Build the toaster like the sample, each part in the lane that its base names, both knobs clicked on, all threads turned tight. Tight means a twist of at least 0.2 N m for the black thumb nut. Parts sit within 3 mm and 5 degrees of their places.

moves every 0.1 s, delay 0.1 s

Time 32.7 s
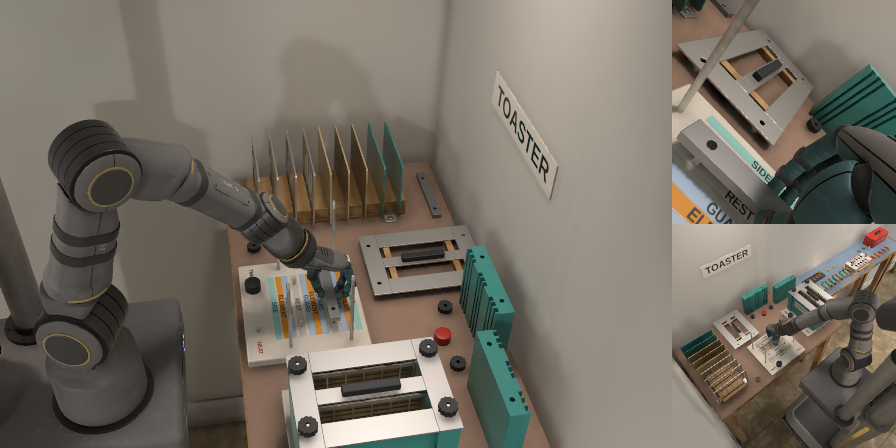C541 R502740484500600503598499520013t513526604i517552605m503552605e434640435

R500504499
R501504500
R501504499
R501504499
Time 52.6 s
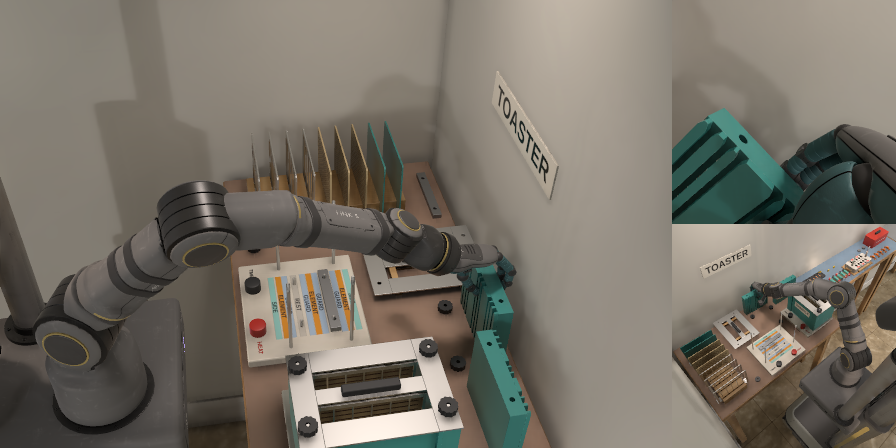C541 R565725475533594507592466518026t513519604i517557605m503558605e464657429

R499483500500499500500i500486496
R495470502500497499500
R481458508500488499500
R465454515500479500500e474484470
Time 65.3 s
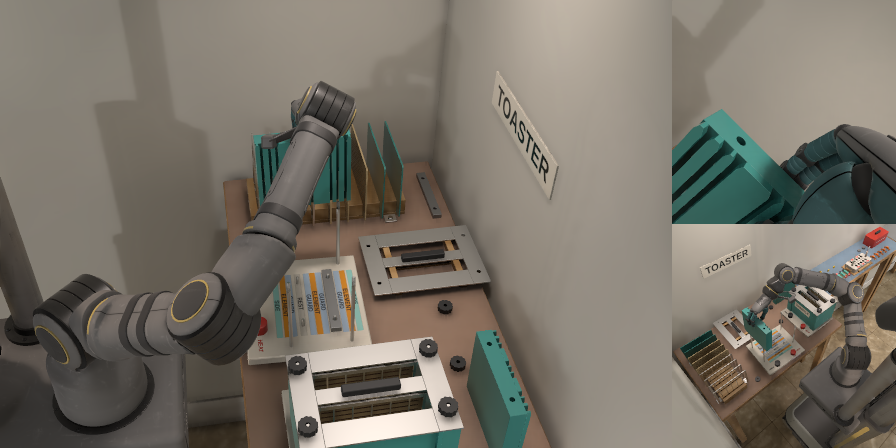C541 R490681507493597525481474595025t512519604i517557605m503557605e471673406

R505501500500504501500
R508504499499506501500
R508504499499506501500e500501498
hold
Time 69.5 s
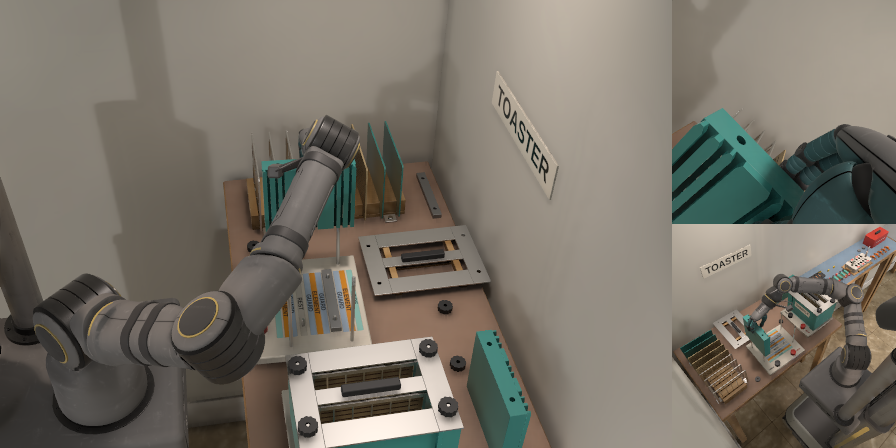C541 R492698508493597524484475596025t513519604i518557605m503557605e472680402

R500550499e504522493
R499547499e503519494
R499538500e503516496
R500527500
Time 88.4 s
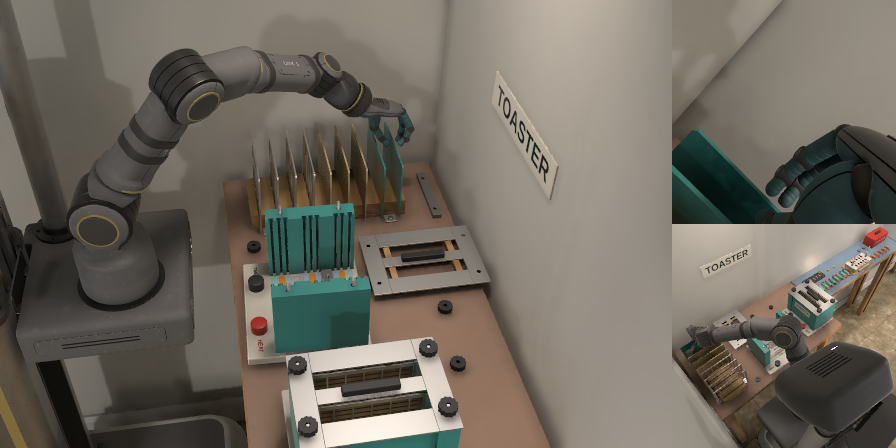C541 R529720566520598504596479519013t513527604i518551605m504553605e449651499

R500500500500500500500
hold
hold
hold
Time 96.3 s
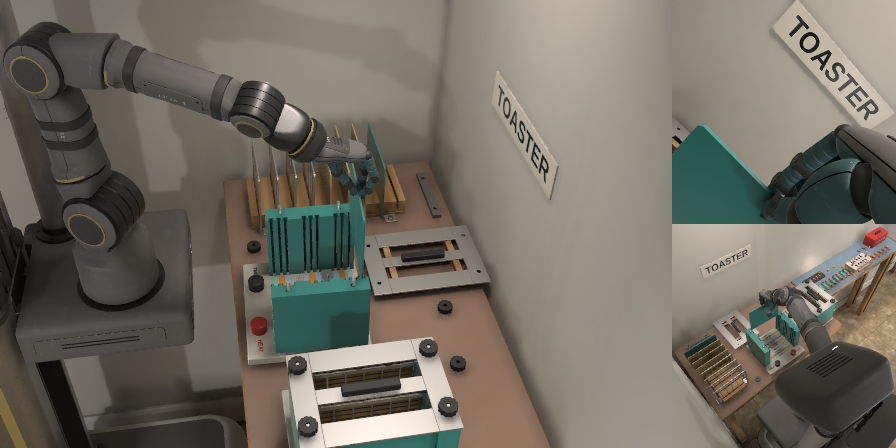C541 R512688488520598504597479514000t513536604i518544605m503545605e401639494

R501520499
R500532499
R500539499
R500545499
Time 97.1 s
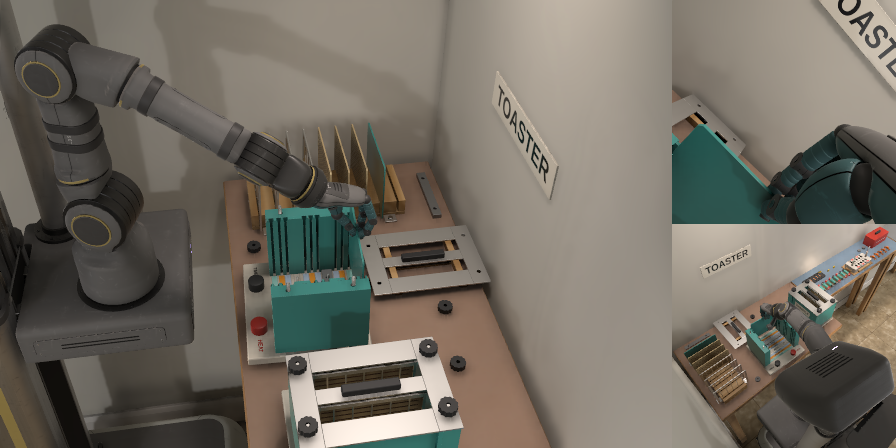C541 R512712488520598504597479514000t513536604i518544605m503545605e408638490

R500522499
R501513499
hold
hold
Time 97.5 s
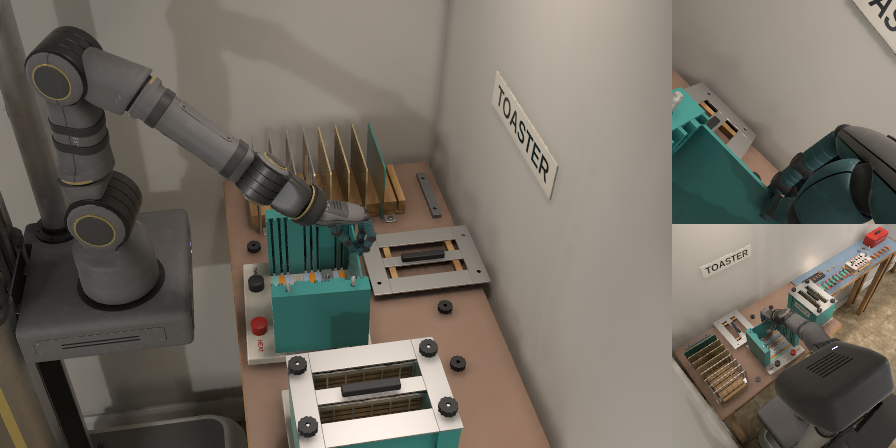C541 R512718488520598504597480514000t513536604i518544605m503545605e411638489

Rt506540470m502484489
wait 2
Rt502523488i498483491m501491495
R500499499t501500500i500499500m499500500
R500498499t500499500i500501500m499501500
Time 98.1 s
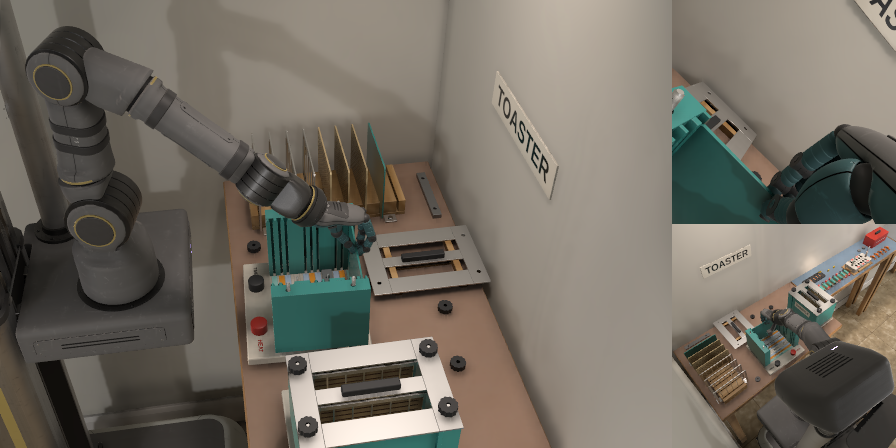C541 R512718488520598504597479514000t513534604i518544606m504545605e411638489

R500496500t500499500i499502500m499502500
R502486501501500501500t500499499i499502499m500502499
R504476505t500498499i500502499m500502499
R514476521502501504500t500494499i500506499m500506500
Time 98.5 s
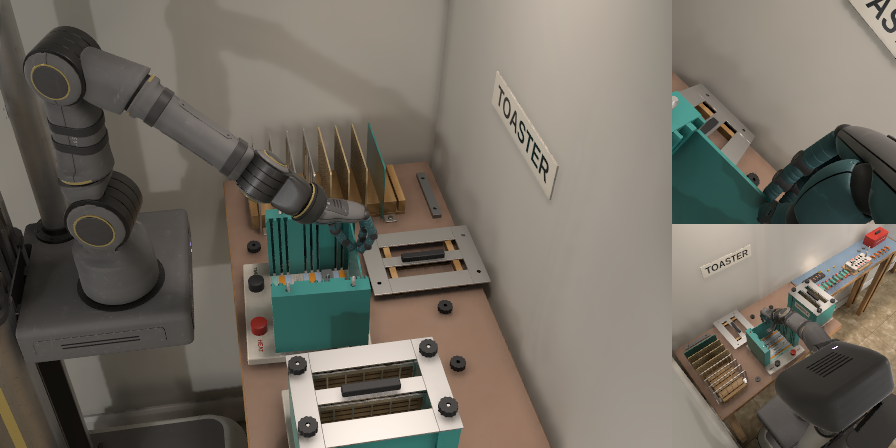C541 R512714488520598505597480514003t513532604i517547605m503548604e409638490

R524486539503502507500t499494500i500505500m500504501
R533503553505503510500
R537517560506503511500t500498501
R538524562507503510500
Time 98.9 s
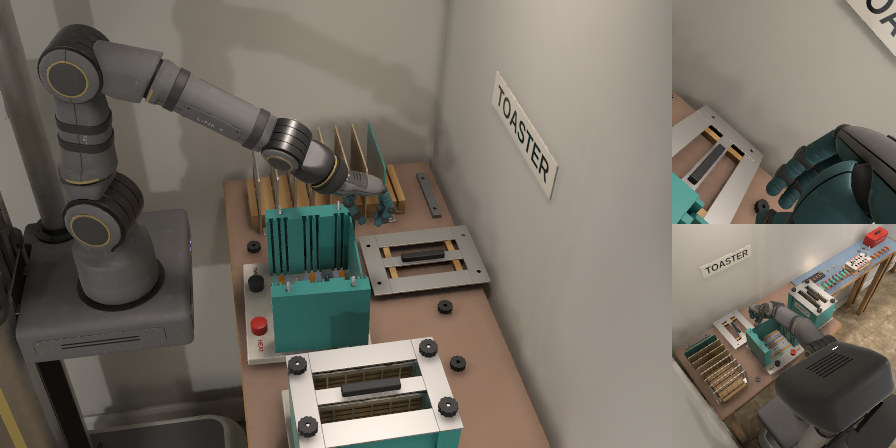C541 R520713503510599508599489511013t513527604i518552605m503552605e418639491

R539527563507503510500
R538528563507503510500m501500500
R538529563507503510500
R538529562507503510500
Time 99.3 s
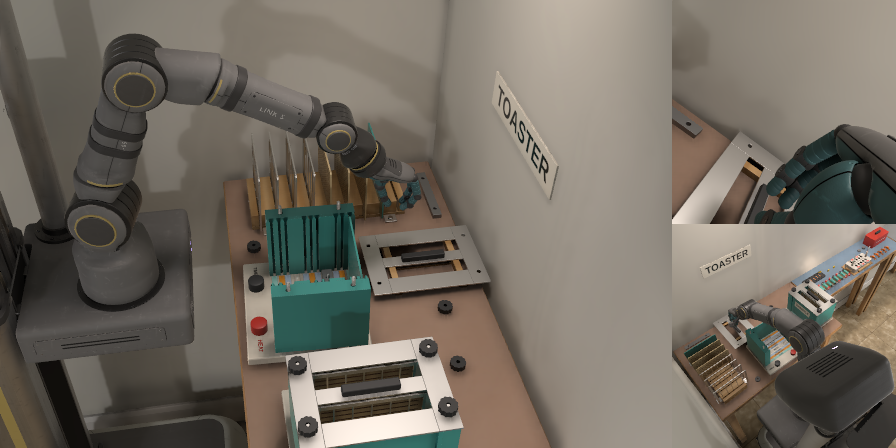C541 R532722525498599515600501508013t513526604i518552605m504552605e438644494

R538529562507503510500
R537528560507503510500
R534527557507503509500
R527524545506503507500
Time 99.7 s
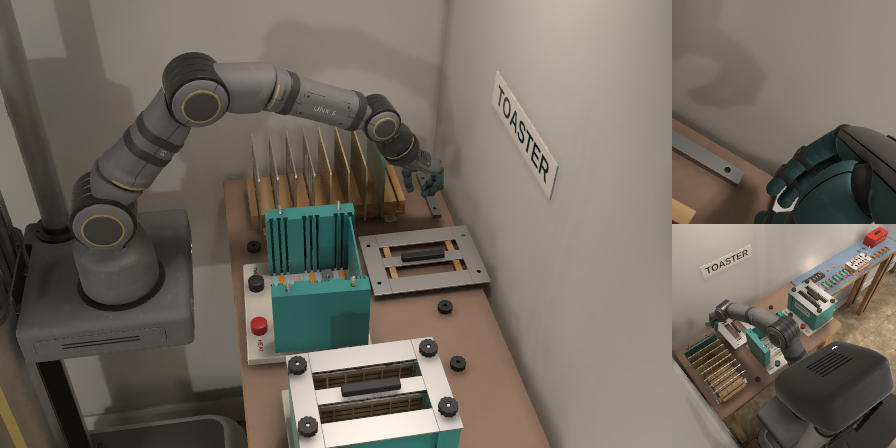C541 R543731547486596523599513505013t513526604i518552605m504552605e455657503

R519521532504502505500
R510513517
hold
R501501501
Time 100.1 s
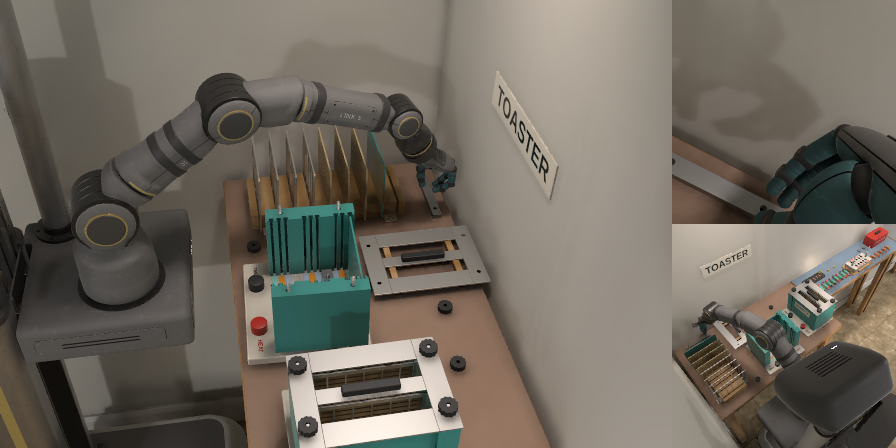C541 R548736555482595526598518504013t513526604i518552605m504552605e462666508

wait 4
R500499499
hold
hold
R501509500501500500500t500501500
R502519500t501510498i500495499m500497499
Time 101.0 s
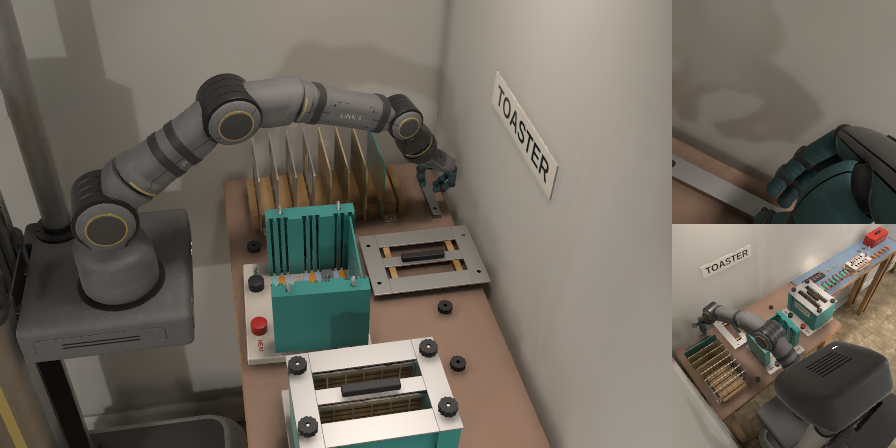C541 R548737555482595526598517504013t513526604i518552605m504552605e462666508

R503527501t500502500i500499500m500498500
R503527501501499500500t500507498i500496499m500497499
R502522501t501516494i500490497m500494498
R501515500t500501500i500500501m499500500
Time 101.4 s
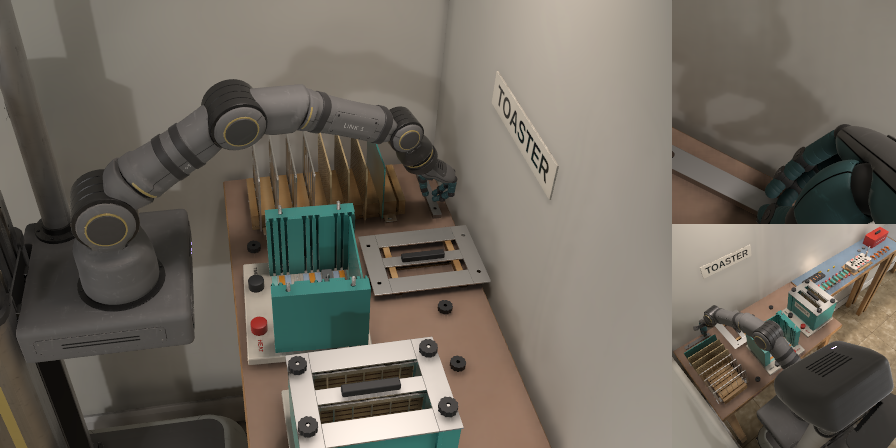C541 R549745556482595527598518504004t513532603i518548604m504549605e464670508

R500508499t501506498i500497499m500498499
R499504498500501500500t500491503i500504501m500503502
R497502491500504500500i500503501
R494501484500508500500m500503502
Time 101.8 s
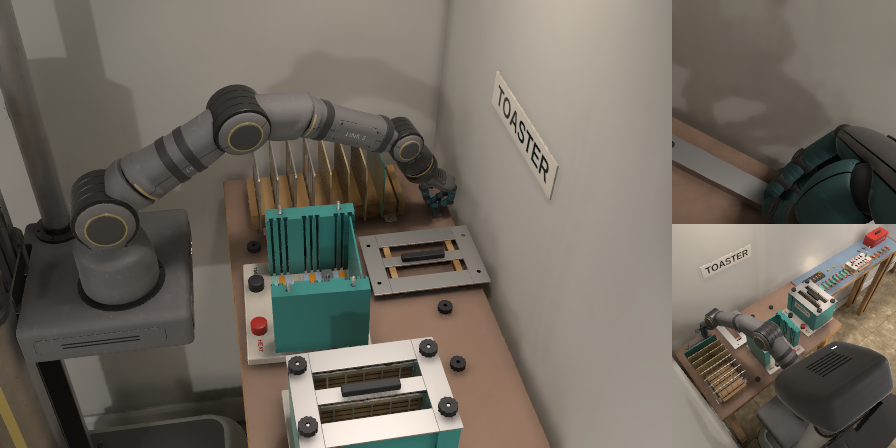C541 R549748556482594528598517504000t513535603i518548604m504547604e465671508

R492501478500510500500m500504502
R491501476500511500500m499505502
R491501476500510500500
R492499478500509500500
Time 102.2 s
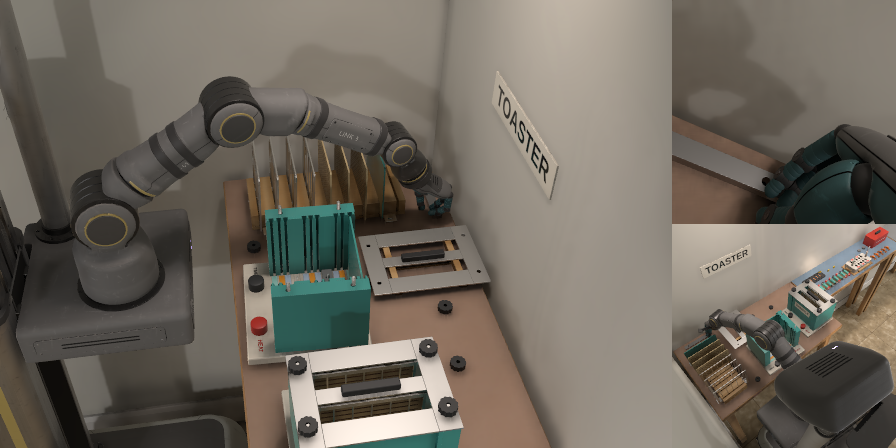C541 R546748549485594529598517493008t513529605i518550606m503550605e461665507

R495494485m500499500
R497487492
R500475498
R500468499
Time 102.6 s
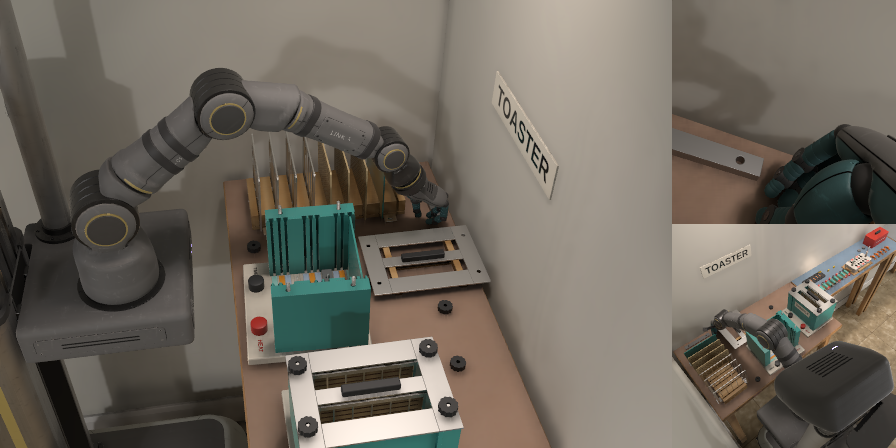C541 R545746544487594530598517487009t513529605i518550606m503550606e459662506

R500472500
hold
hold
hold
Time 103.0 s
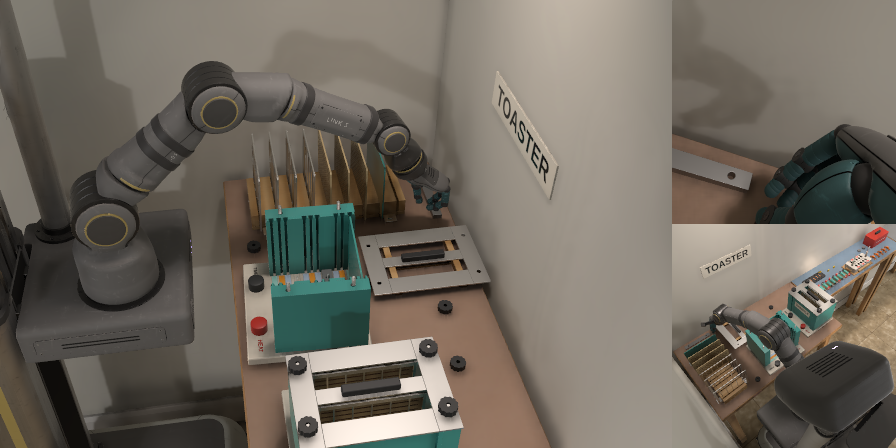C541 R545738544487595530598517487008t513529605i518550606m503550606e457660506

hold
R502498501498494499500
R503497504495486497500
R504495507491475494500
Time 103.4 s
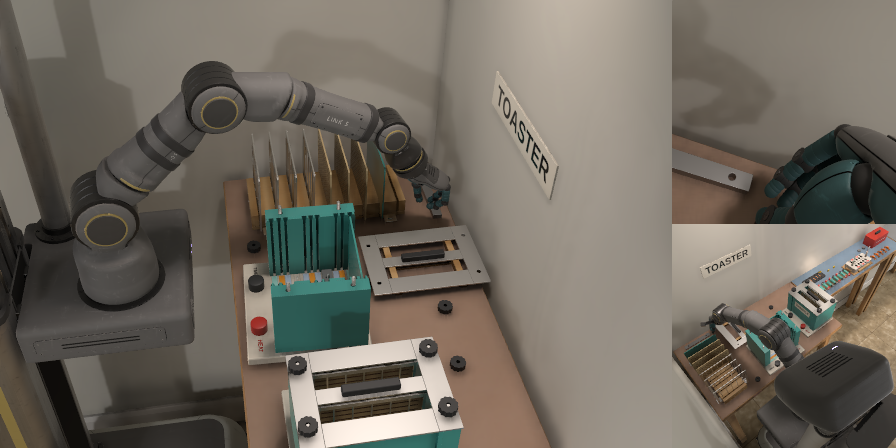C541 R545737545487595527598516493008t513529605i518550606m503550606e457660505

R505494509488467491500
R505492511488462488500
R505492511489461486500
R505492511490460485500
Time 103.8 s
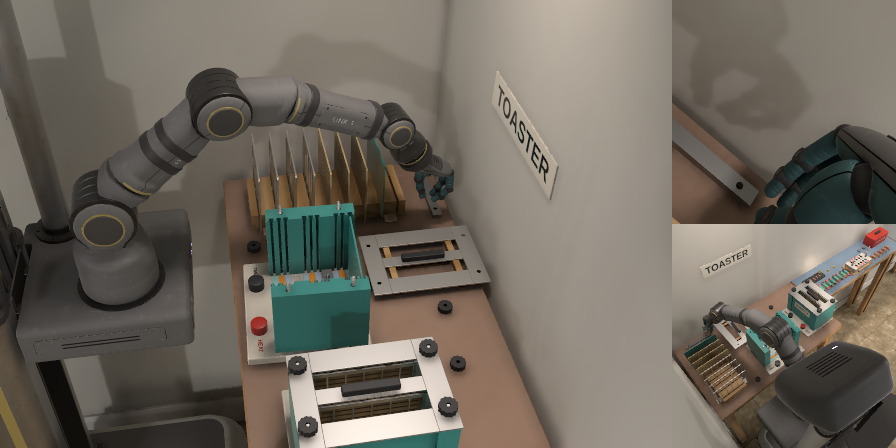C541 R547736548491599510595505531008t513529605i518550606m503550606e460661502

R505493511492460484500
R504493511494460483500
R504494510496460482500
R504493509498459482500e515522462
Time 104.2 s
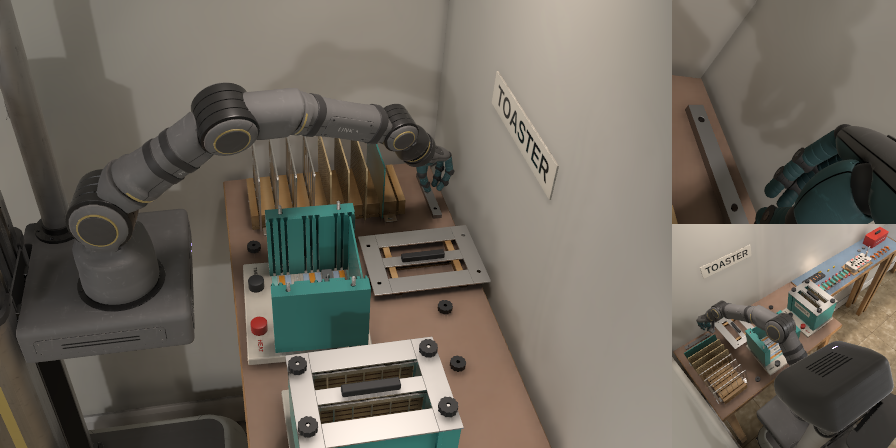C541 R549734552509600502570493571008t513529605i518550606m503550606e463664494

R504493509500459482500e517530461
R505494508503460482500
R505498507505463483500
R504509504505473487500
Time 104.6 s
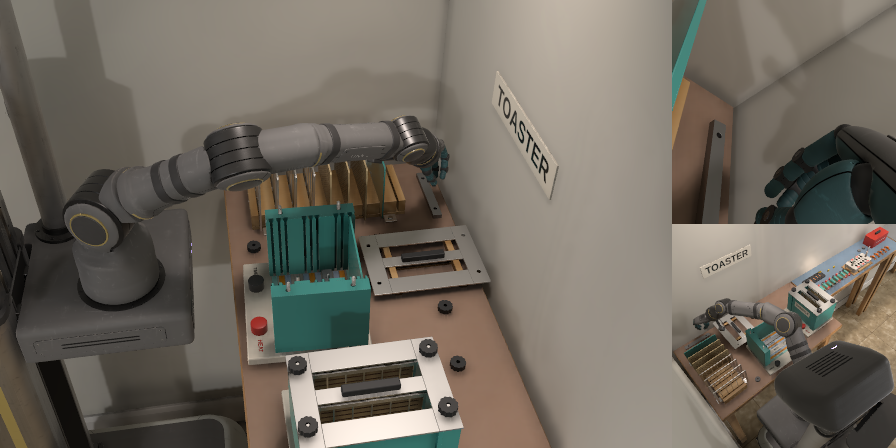C541 R550732555526596512528481594008t513529605i518550606m503550606e469676482

R503518502503483492500
R501517501502492496500
R500510501
hold
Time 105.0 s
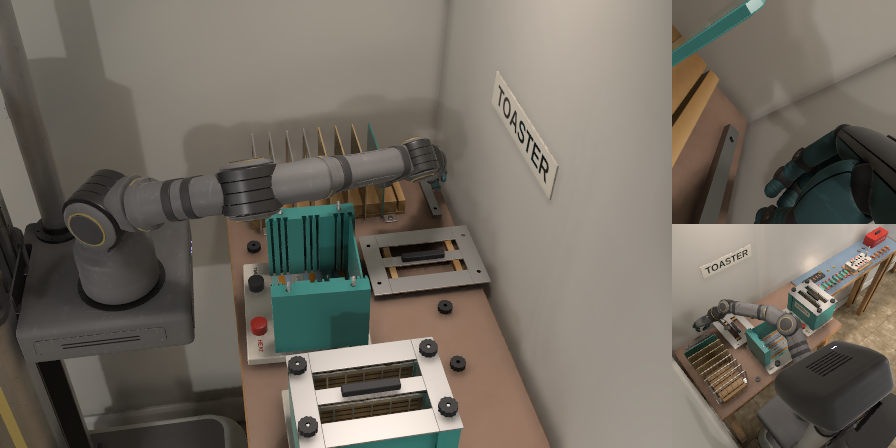C541 R551737556530593520512476596008t513529605i518550606m503550606e472684480

hold
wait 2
R499510499
R499520499499499500500
R499529499
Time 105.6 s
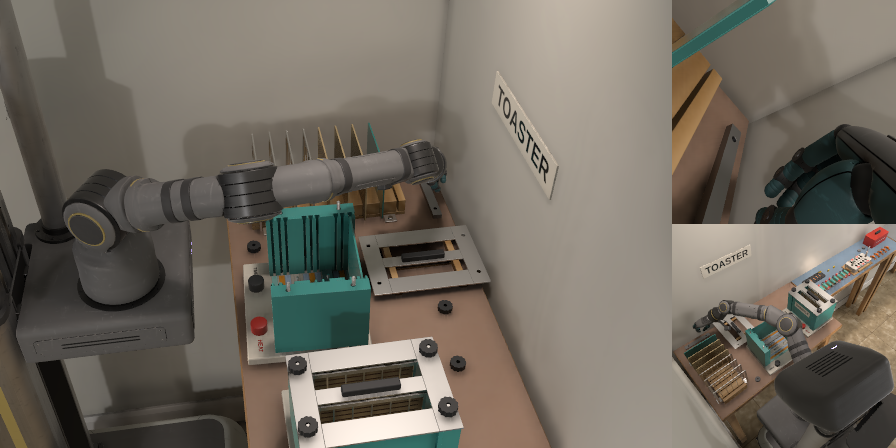C541 R551738556530593520512476596008t513529605i518550606m503550606e473685479

R499529499
R499523499
R499515499
R500508499
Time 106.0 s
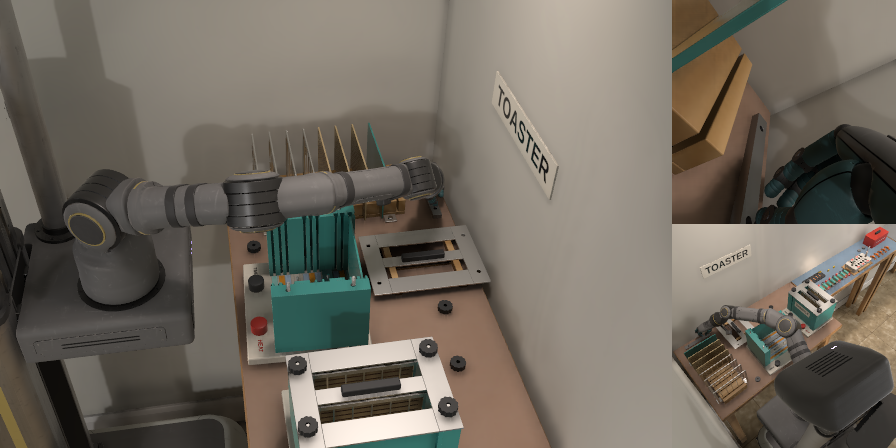C541 R551747556530593519511476597008t513529605i518550606m503550606e474689479

R500504499
R499504497501503504500t500499500
R497503495502505508500
R495502494502507511500t501497501
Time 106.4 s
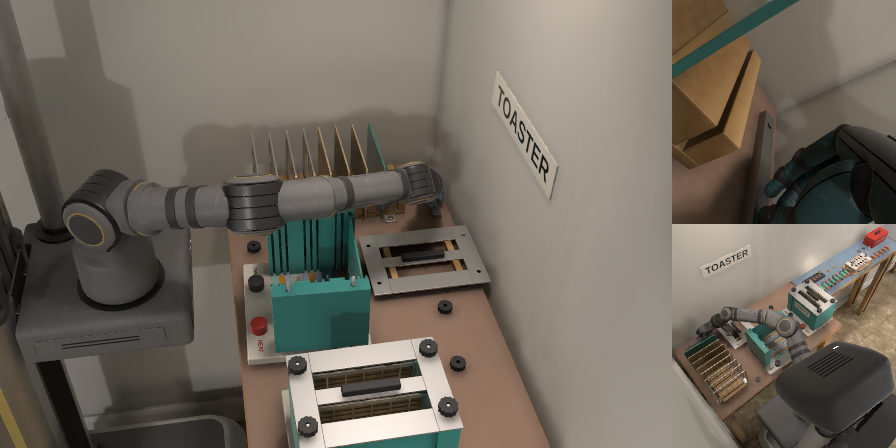C541 R551748556529594519513476596005t511532604i518550606m503550606e474689479

R493502492503507512500t502495501
R493502492503508512500
R493502491504508512500t503493502
R493501492504507512500t503492503
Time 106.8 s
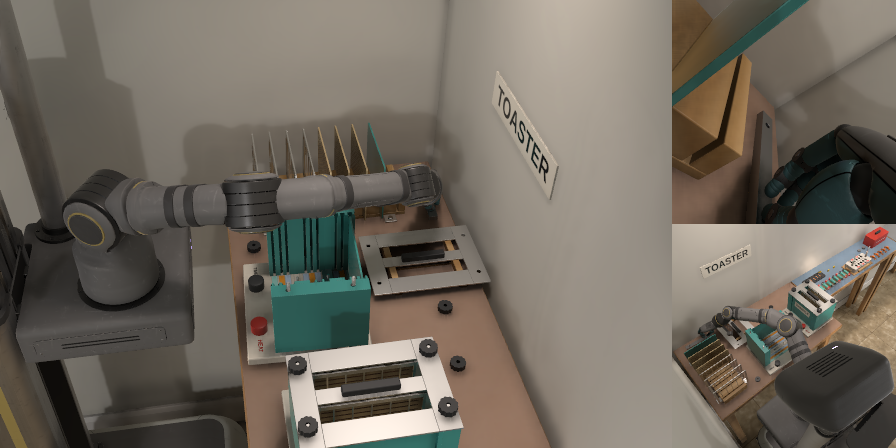C541 R548749553518596520524476594004t511534603i518550606m503550606e473687478

R493501492504506511500t503490503
R495497494502504508500t504490503
R497490496t504489503
R499478499
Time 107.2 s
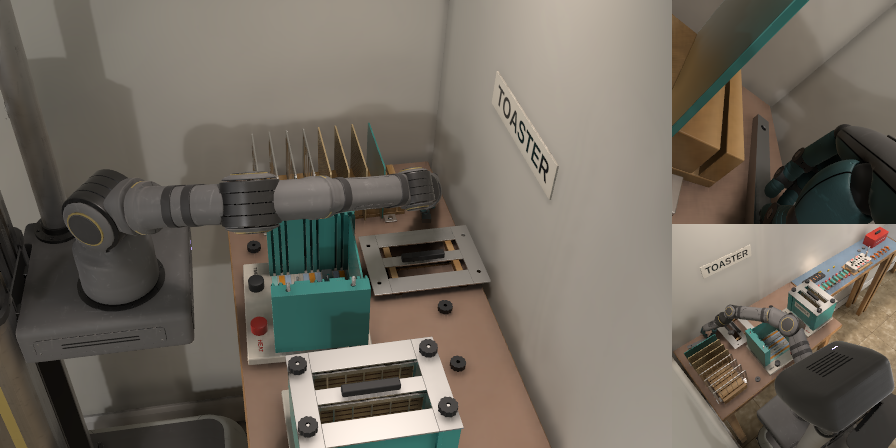C541 R546748551509597522533476591007t513531604i518550606m503550606e472686477

R500468500t501493501
R500472500t498502499
Rt498505499
Rt498506499
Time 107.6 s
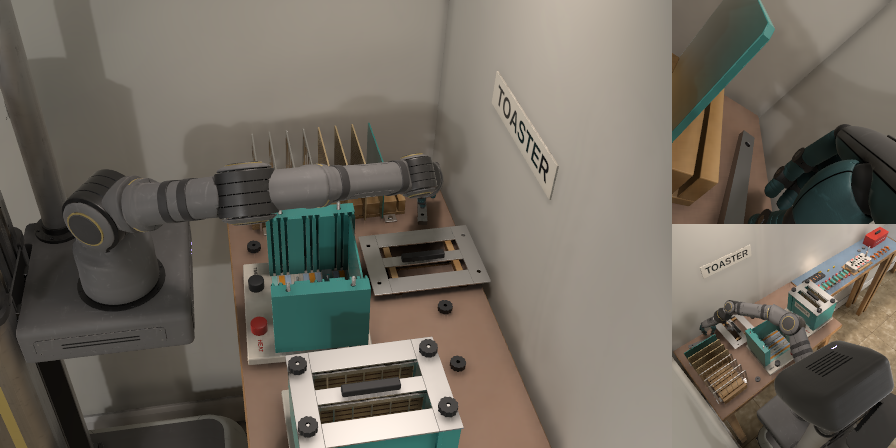C541 R546739551508597522534477591014t514524606i518550606m503550606e471681477

Rt499504499
R500499500
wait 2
R500489501500504500500t500498500i500502500m500502500
R500480503500509500500t500492500i500508500m500508500
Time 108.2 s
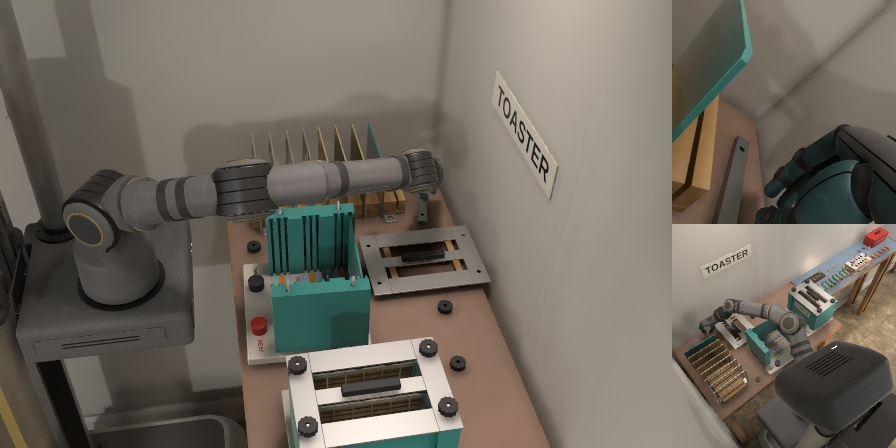C541 R546739551508597522534477591009t513529605i518550606m503550606e471681477

R499479508500520500500t500489500i500510500m500511500
R498488513500530500500
R497496516500538500500
R497500516500541500500
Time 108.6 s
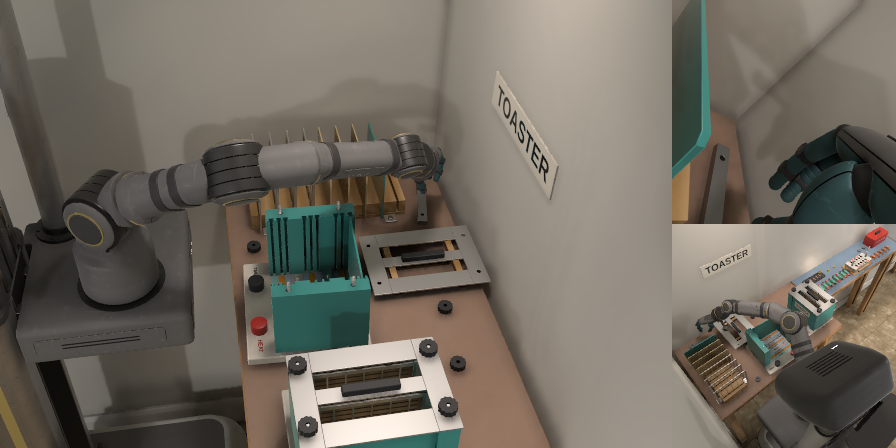C541 R546733554513597519555477580028t513519605i518559606m503560606e465668483

R498500514500540500500
R500498512500537500500
R502497511499535502500e465489585
R502498513497535506500e469507582
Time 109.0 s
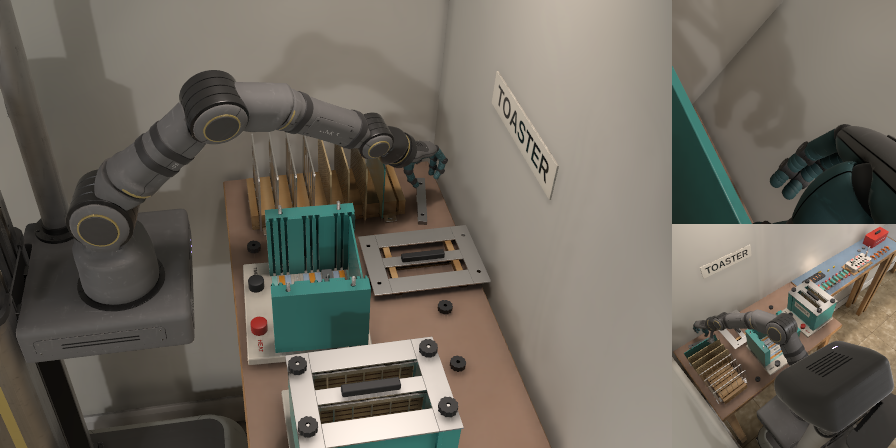C541 R545735559518598512585478549030t513518605i518560606m503561606e454657508

R503500515496535512500e480522571
R503505515495533519500
R503509512496528522500
R501514508497520520500
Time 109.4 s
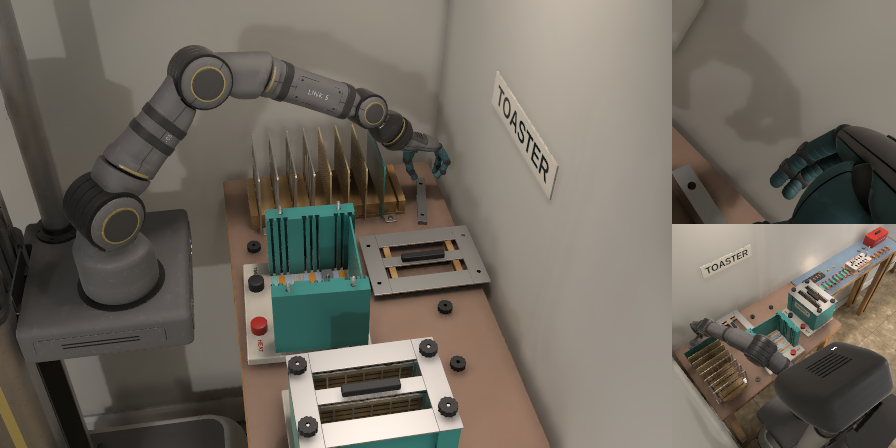C541 R546735563506600503599494513030t513518605i518560606m503561606e450666527

R500513504499512514500
R500509501
R500504500500502503500
hold
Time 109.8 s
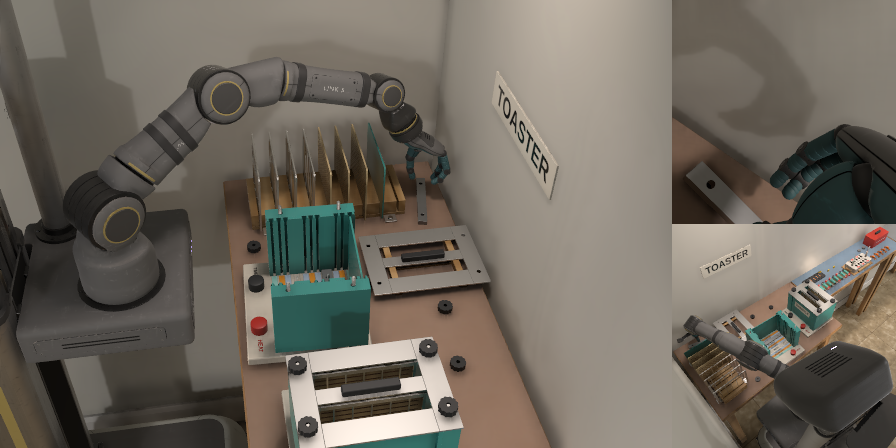C541 R545739565490600501599510498030t513518605i518560606m503561606e455673529

hold
hold
R500511499
R500523499500499501500
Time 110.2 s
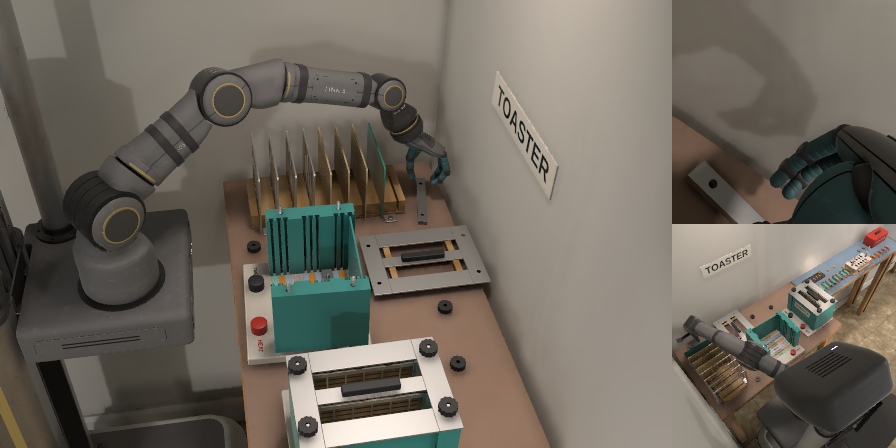C541 R545740565490599501599510498030t513518605i518560606m503561606e455674529

R500530499
R500528499
R500518499
R500510499
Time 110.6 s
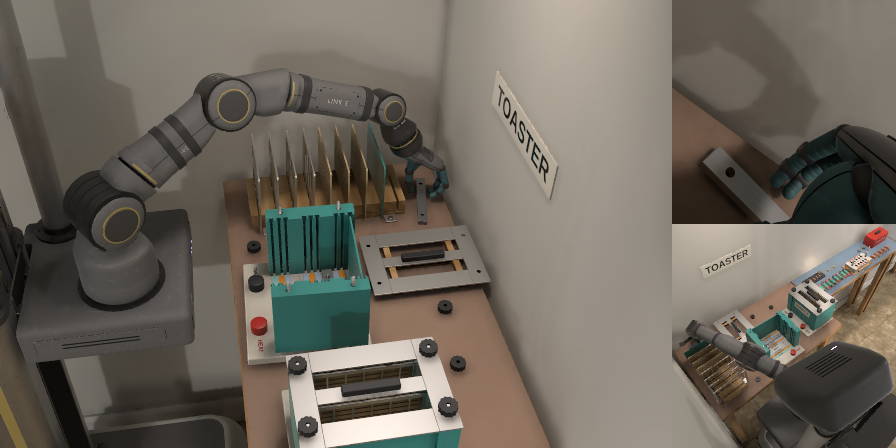C541 R545749565489599500599511499030t513518605i518560606m503561606e456677530

hold
hold
R500501499t500503500i500497500m500497500
R500502500t500506500i500494500m500495500
Rm500495500
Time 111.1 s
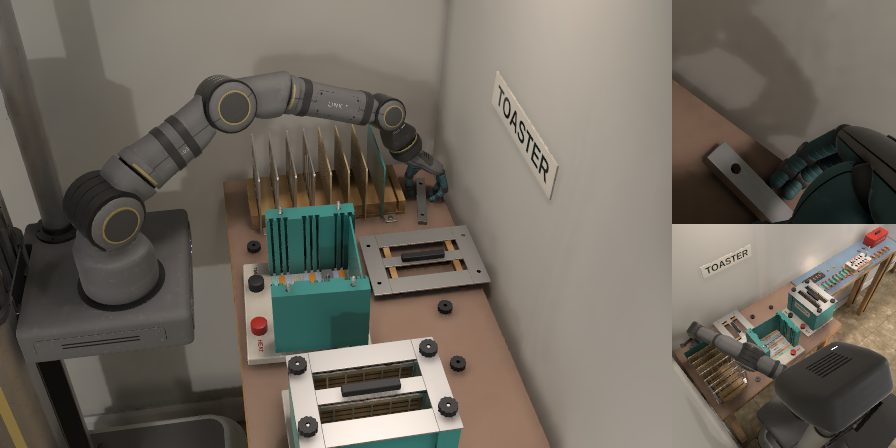C541 R545750565489599500599511499026t513520605i518558606m503559606e456678530

Rt500505500i500494500m500494500
Rt500504500i500494500m500494500
Rt500504500i500494500m500494500
Rt500499500i500499500m500494500
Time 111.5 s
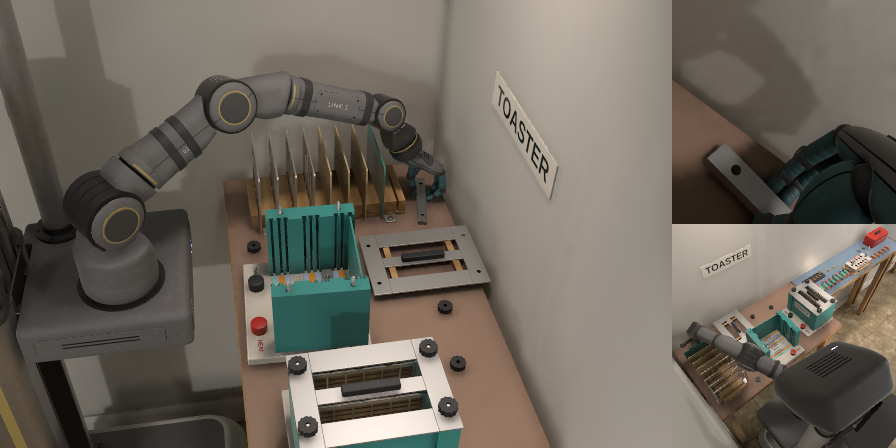C541 R545750565489599501599511499016t513524605i518552606m503552606e456678530

Rt500506498i500496498m500498499
Rt501513496i500493497m501498498
R500501499t502519493i499490496m501497497
R500499499t501518494
